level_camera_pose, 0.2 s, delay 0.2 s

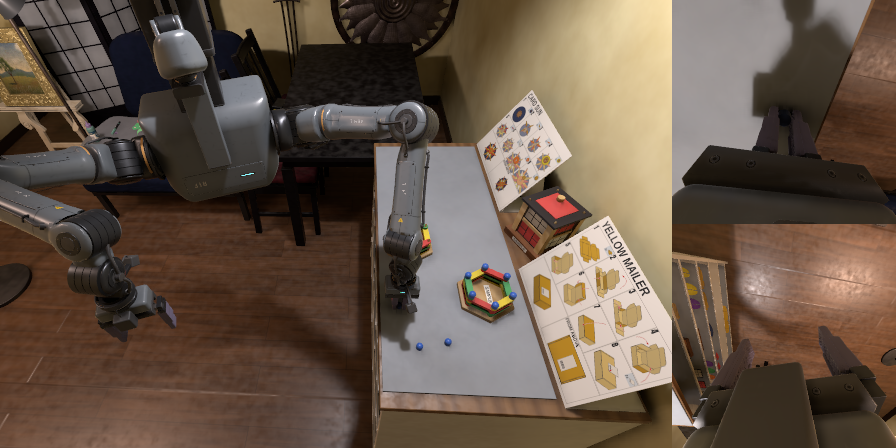R -449 733 360, 0 100 0, -96 0 -28, 94. L 151 987 547, 1 100 0, -100 1 6, 18. Base. Camera 1011, -3 75 66, 100 4 0
R388683340500600500404500472094 L538747387501600500400501506018 B500500500

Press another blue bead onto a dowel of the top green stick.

L538744387501600500400501505000
